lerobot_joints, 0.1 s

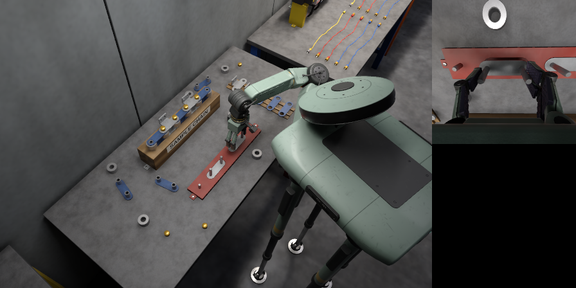R joints 58 104 -64 141 -61 95 -109, 481 78 66, 0 -1 -100, -29 96 -1, 84. Torso joints 597. Base. Camera -181 659 1259, 47 -33 -81, -58 -82 0
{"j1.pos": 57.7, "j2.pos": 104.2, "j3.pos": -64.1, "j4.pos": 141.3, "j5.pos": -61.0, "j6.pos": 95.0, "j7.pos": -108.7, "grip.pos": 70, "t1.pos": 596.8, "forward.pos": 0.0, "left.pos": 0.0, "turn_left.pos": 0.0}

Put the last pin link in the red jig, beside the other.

{"j1.pos": 57.5, "j2.pos": 103.4, "j3.pos": -65.0, "j4.pos": 142.2, "j5.pos": -62.2, "j6.pos": 94.2, "j7.pos": -108.7, "grip.pos": 62, "t1.pos": 597.0, "forward.pos": 0.0, "left.pos": 0.0, "turn_left.pos": 0.0}
